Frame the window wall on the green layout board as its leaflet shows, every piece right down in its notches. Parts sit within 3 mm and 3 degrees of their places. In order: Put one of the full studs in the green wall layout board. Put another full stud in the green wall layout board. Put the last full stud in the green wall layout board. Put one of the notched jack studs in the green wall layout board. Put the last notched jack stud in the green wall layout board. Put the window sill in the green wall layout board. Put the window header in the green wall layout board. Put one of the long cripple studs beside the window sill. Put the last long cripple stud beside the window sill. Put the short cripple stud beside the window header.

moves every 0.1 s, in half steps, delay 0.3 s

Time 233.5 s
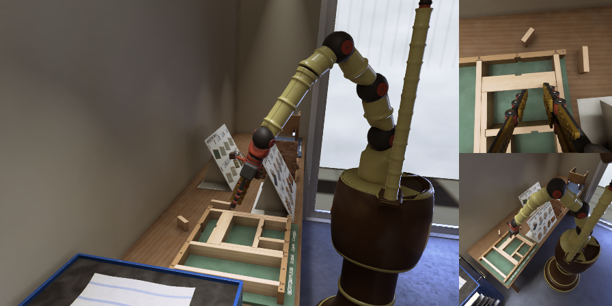C517 R505637545466594509527501596034e595494562

R463490599
R478494604501502503500
R490500606501504503500
R503510601
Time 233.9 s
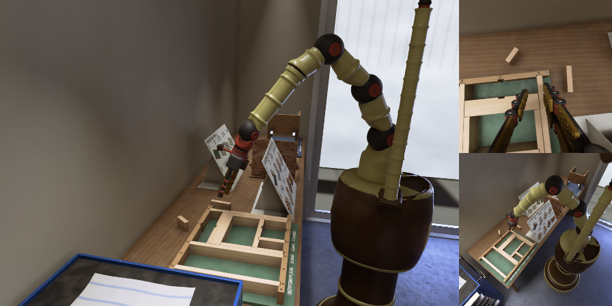C517 R495635562466593510529501596034e592495569

R514518586
R515524558502502501500
R512524533
R505516513
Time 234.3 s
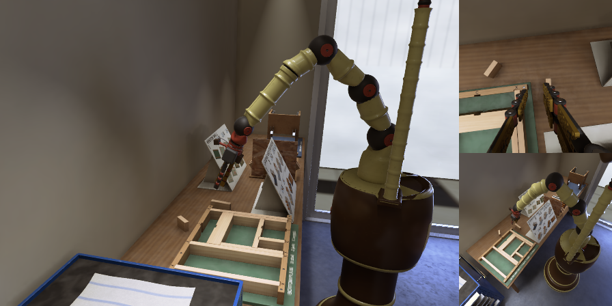C517 R491636583465593511531501595034e590496579

hold
hold
hold
hold
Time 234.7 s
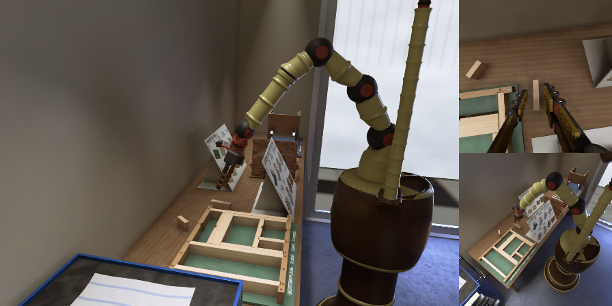C517 R493641591465593512532500595034e588498583

hold
R503520497500502500500
R506546496
R506564496500504500500
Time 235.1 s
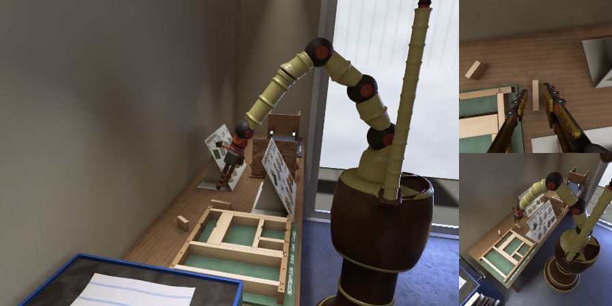C517 R493641591465593512532500595034e588498583

R503560499
R503552499
R504548500
R504542500
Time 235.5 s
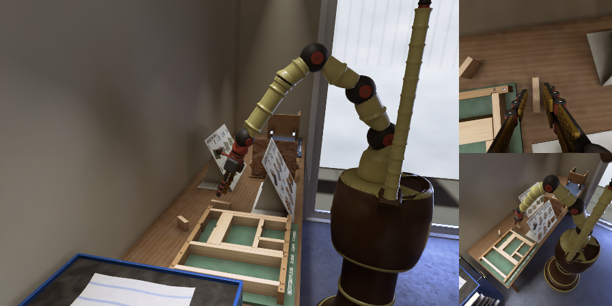C517 R493651591465593513534500594034e584503582

R504538500
R504528500
R504518500
hold
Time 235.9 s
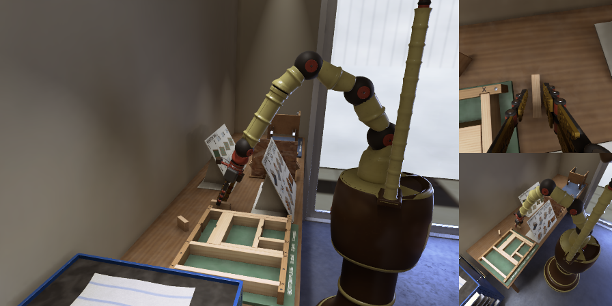C517 R493662591465593513534500594034e578512582

hold
R502496501
R502498501499500502475
hold
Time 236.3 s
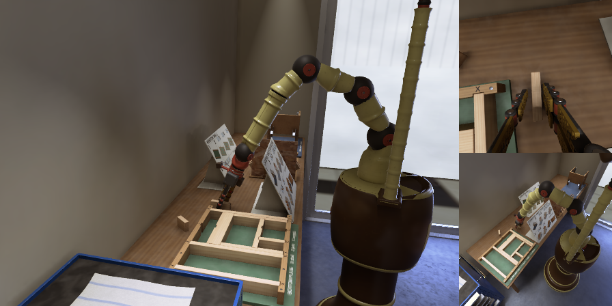C517 R493665591465593513534500594034e577514582

hold
R504494500500500500500
R504496500
hold
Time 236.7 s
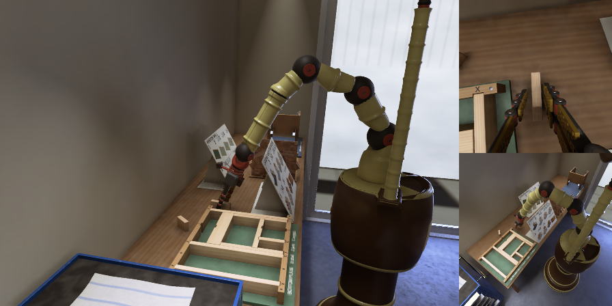C517 R493665591464593513534500594033e577514582

hold
hold
hold
hold
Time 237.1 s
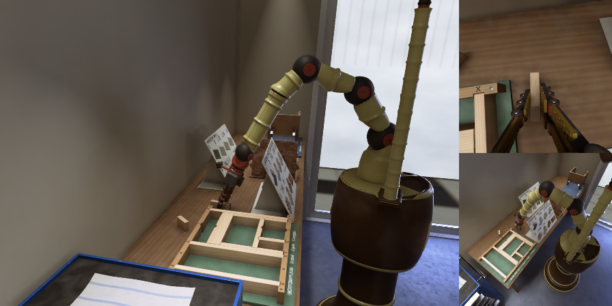C517 R493665591465593513534500594018e577514582

hold
hold
R504474502
R504448502
R503422499
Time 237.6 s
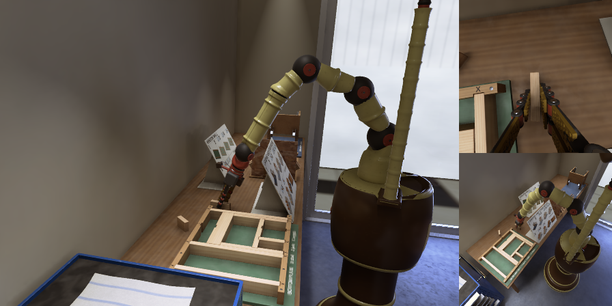C517 R493665591465593513534500594018e577514582

R503418493
R497420466501498503500
R493428439501496503500
R503444415501494503500
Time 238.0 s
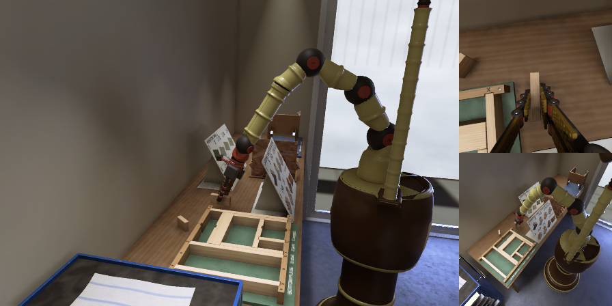C517 R493654591464593512534500594018e581507582

R522460405500494500500
R546476406500494500500
R560484413
R573490420499496497500
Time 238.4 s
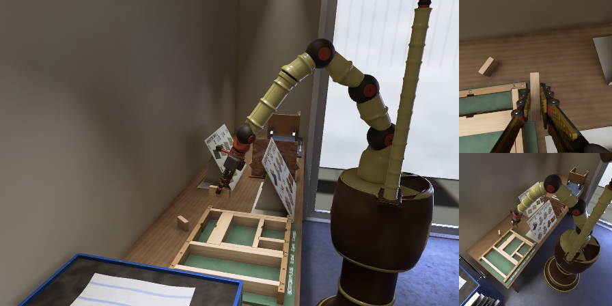C517 R494641575462592512531500595018e589498574

R578494422497494497500
R583498426497494497500
R585500432497494497500
R590502436498496495500
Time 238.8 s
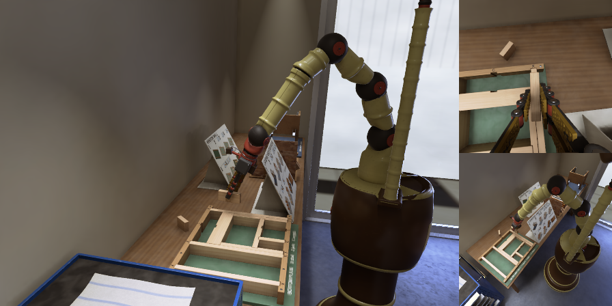C517 R505639560463592511528500596018e596494568

R590504436498496495500
R591508438498496495500
R592512441498494495500
R588516446
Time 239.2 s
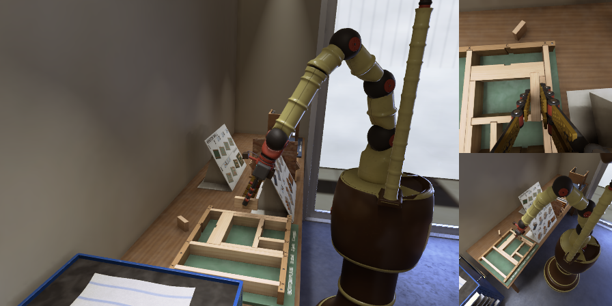C517 R523639546464593509525500597018e605491562

R578520453498496495500
R558522466498496495500
R536522481
R516516492
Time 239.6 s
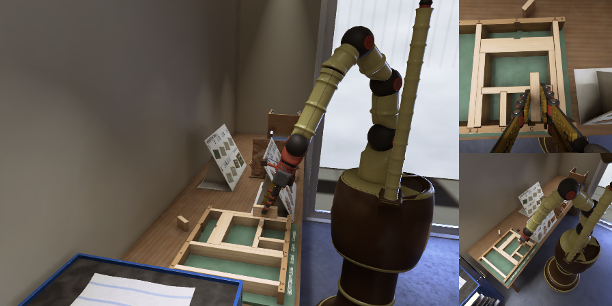C517 R540642534466594508522500598018e613489557

hold
hold
hold
hold
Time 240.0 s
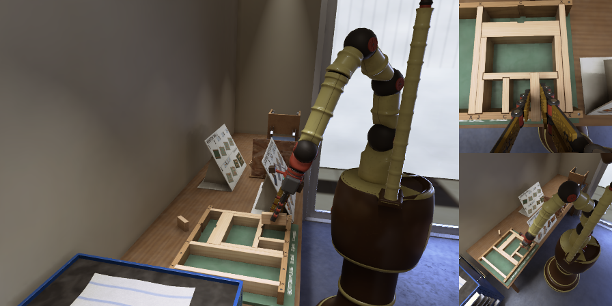C517 R546647530468594507521500598018e615491553

hold
R504502502
R504506502498502499500
R506508500
R504508500
R504510500499502502500
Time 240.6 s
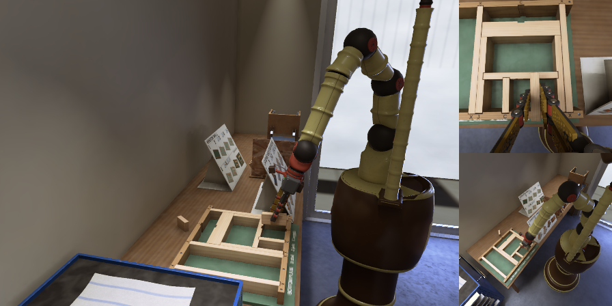C517 R546647530468595507521500598018e614491553

R504508500
R504506502498502499500
R502504501497500497500
R499504497498498495500
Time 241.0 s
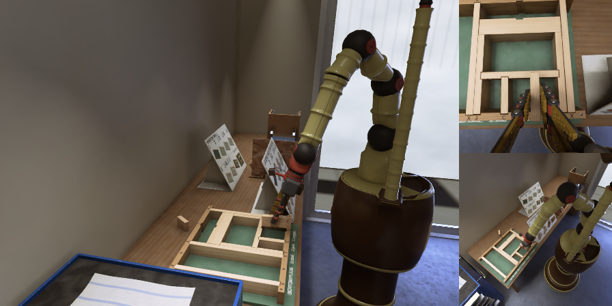C517 R547650530468595506522501597018e613493553

R499504493
R499500497501500498500
R502498501500504500500
R504498502500502506500
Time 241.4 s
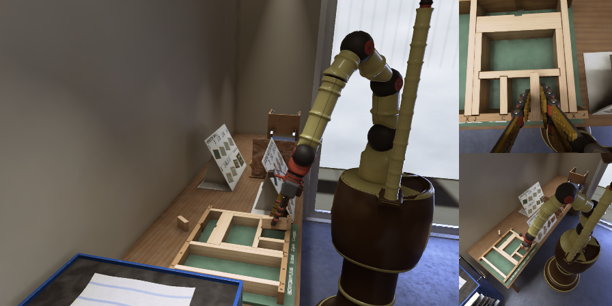C517 R546651530470595505522502598018e611493552

R507502503502500512500
R509502504502496512500
R510504506503492508500
R505504504
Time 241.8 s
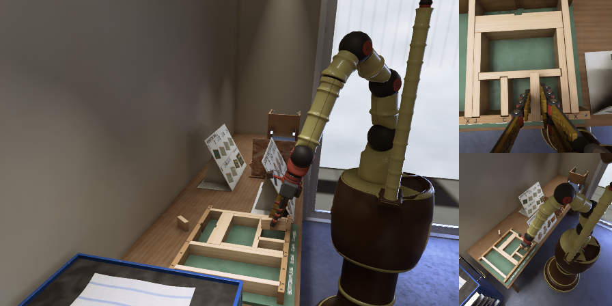C517 R546652530470595506523501597018e611494552

R504508502501500503500
R504512502501502503500
R504506500501502503500
hold
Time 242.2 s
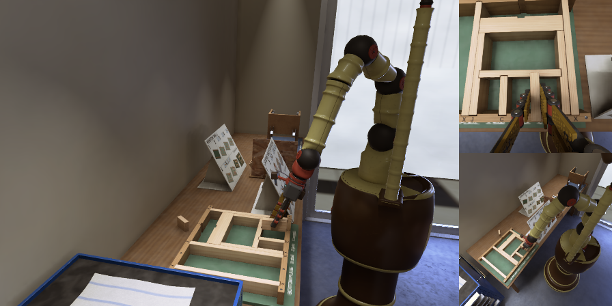C517 R547653530464593506520502598018e615497553

R503496499
hold
hold
R502510501499502493500
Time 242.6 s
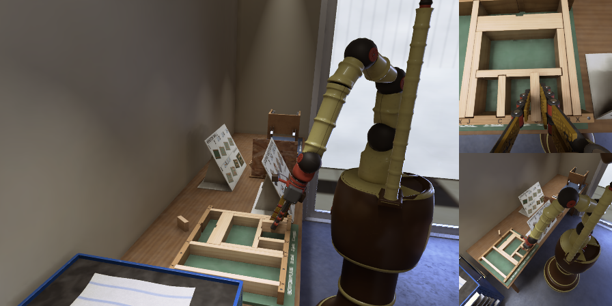C517 R547655530463593507521501598018e616499553

R504522502496500488500
R504534502496500488500
R506532500
R507520499
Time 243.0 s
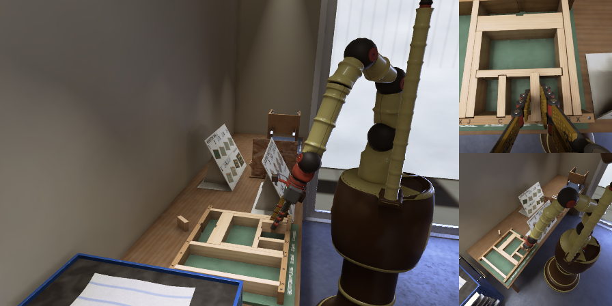C517 R547655530464593507522501598018e614499552

R507510499499500502512
hold
R506504500
hold
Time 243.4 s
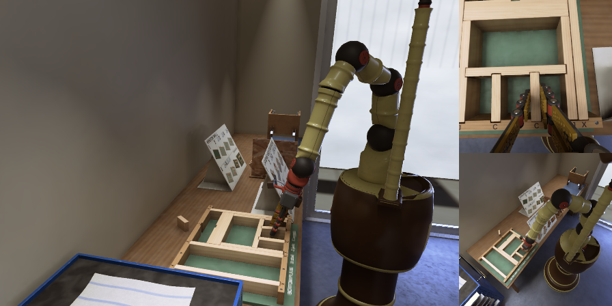C517 R546661530469595506522501598018e609502550

hold
R504496502
hold
hold
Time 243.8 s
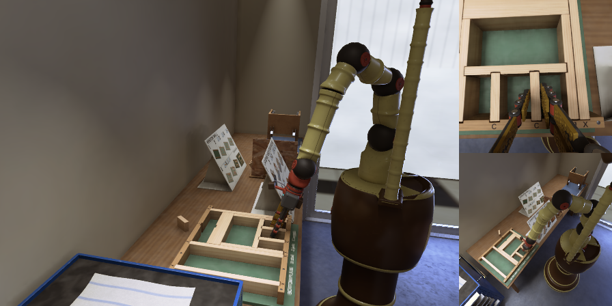C517 R547662530469595506522501598028e609503550

hold
hold
R502472501500500500504
R501444503
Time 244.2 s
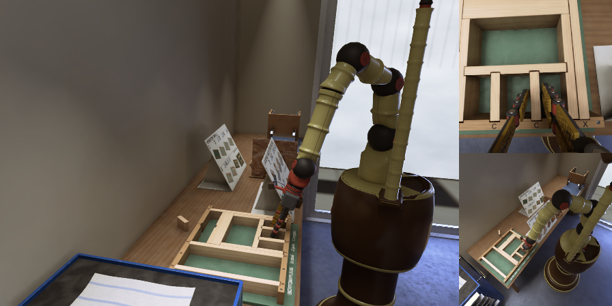C517 R547662530469595505522502598030e609502550

R491420505499504502500
R479416509501510503500
R449422513502516501500
R420438521502520501500
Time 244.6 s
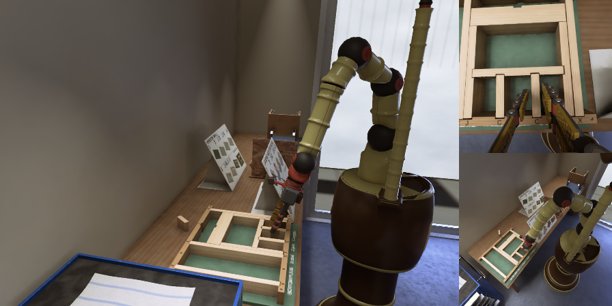C517 R547655530469595505522502598032e610498551

R400454526503522499500
R393462527501522498500
R396468526499522497500
R396472526499522497500
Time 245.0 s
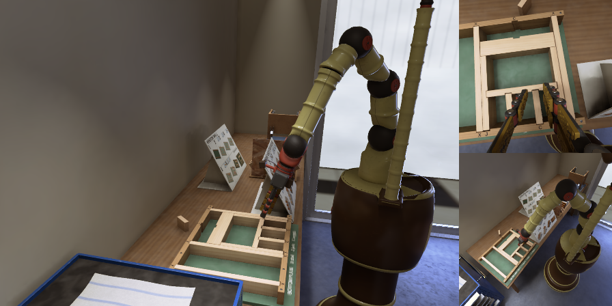C517 R535642533469595509533502594034e610490554

R396476526499522497500
R393478527499522497500
R393484527499522497500
R391486526499522497500
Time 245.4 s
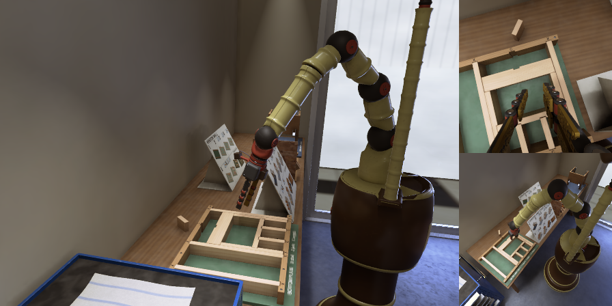C517 R513636537474596513547501588034e600493556

R391490526498522499500
R393492527498522499500
R395498528498522499500
R394502525496520498500
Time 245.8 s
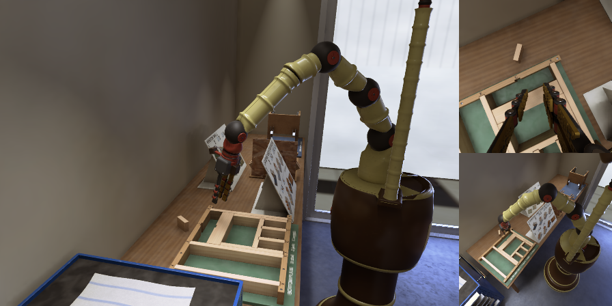C517 R490634542480597515560500580034e587502557

R401512524496520498500
R413518522498518499500
R439524516499514502500
R466522509499510502500
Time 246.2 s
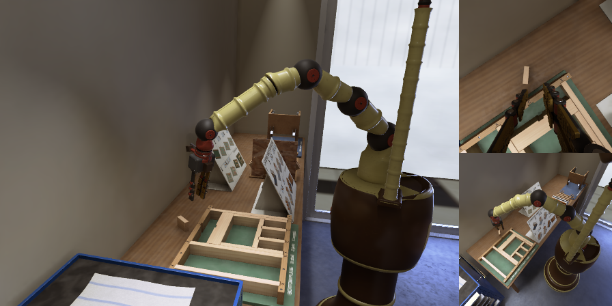C517 R465635547486598516573499569034e569522559

R490512504
hold
hold
R504496500499500502500
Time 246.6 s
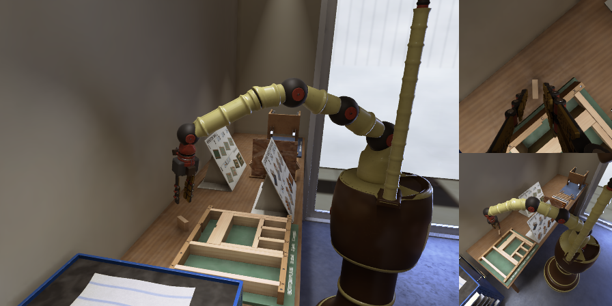C517 R456640549488598516578499563034e562534560

hold
hold
R504520500
R505544498500502500500
R506562496500504500500
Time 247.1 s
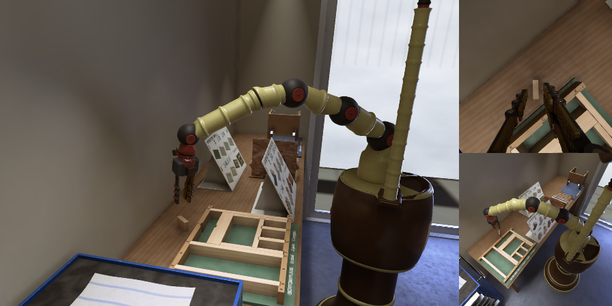C517 R456640549487598516578500563034e562534560

R502560496
R504556500
R504550500
R504540500
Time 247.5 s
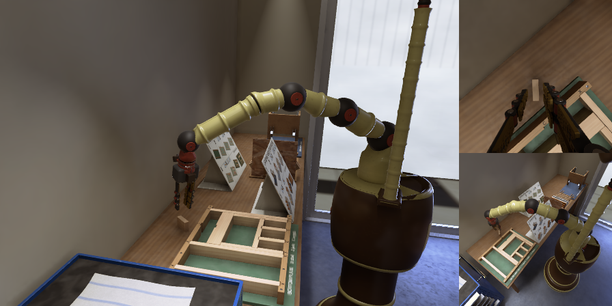C517 R456649548488598516579500561034e560540559

R504536500
R504524502
R504516502
hold
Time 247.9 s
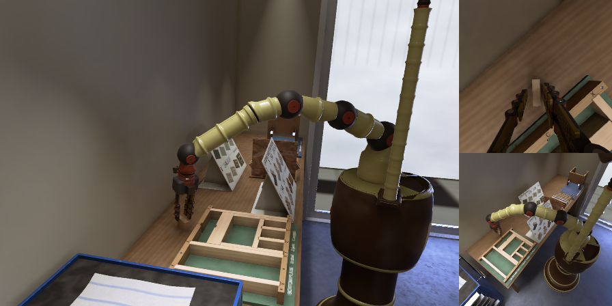C517 R456659548488598516579500561034e558545558

hold
hold
R504496502499500502475
hold
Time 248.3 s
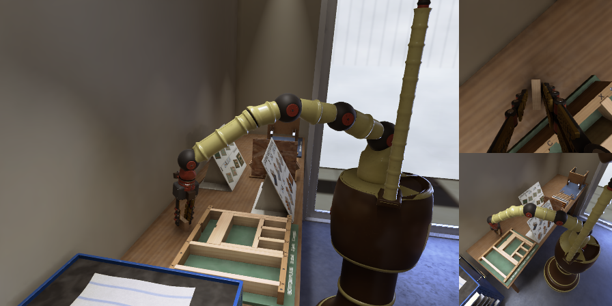C517 R456664548488598516579500561034e557548558

hold
hold
hold
hold
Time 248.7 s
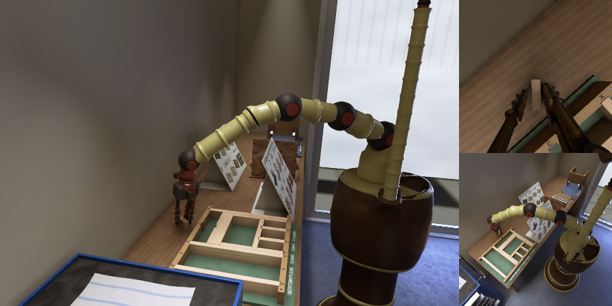C517 R456663548487598516579501561034e557547558

hold
hold
hold
hold
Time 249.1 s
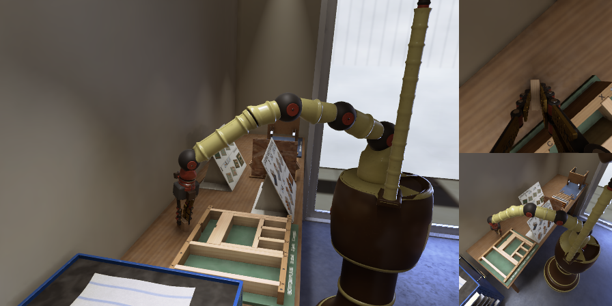C517 R456663548487598516579501561019e557547558

hold
hold
hold
hold
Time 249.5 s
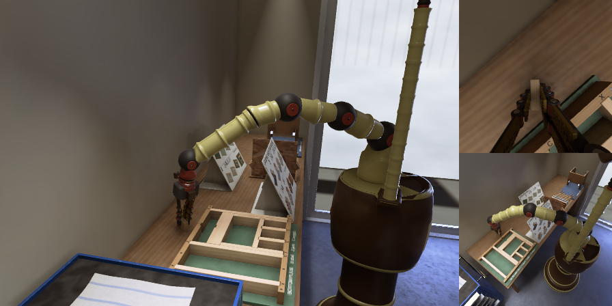C517 R456663548487598516579501561018e557547558

R504494502
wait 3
R504472502
R504446502
R504422500502498501500
R509422499503494499500
R521430491502482501500
R533442483502470501500
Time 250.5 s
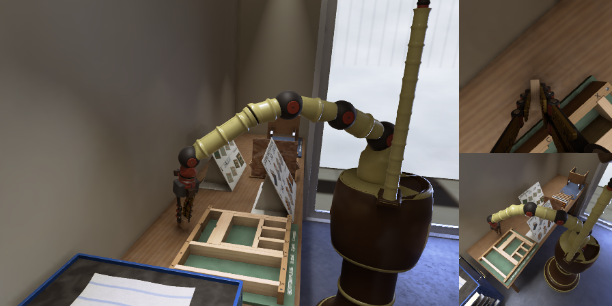C517 R456659548486598516579501561018e559544559

R549456475504464502500
R559468473504462502500
R563476470501462503500
R563482468502462501500
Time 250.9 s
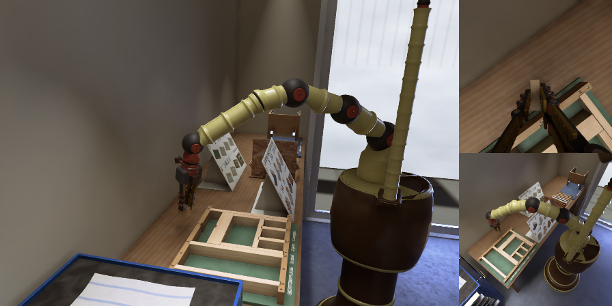C517 R459646546484597516571501570018e564532558

R563490468502464501500
R563496468502464501500
R558504470501464503500
R549510475499468502500
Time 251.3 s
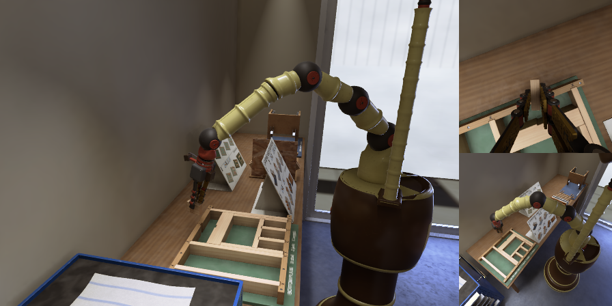C517 R471641541478597512550500587018e573518557

R535516484499476502500
R518516492499484502500
R507510499500492500500
R504502502
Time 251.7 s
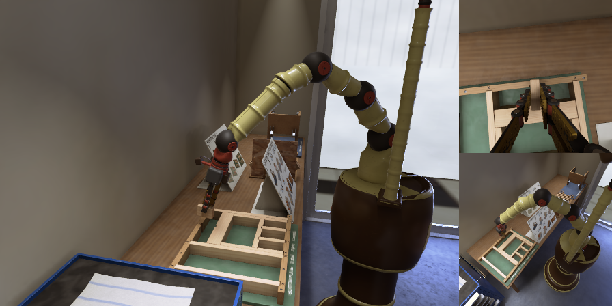C517 R482642535473596508527500596018e580510555

hold
hold
hold
R504498500
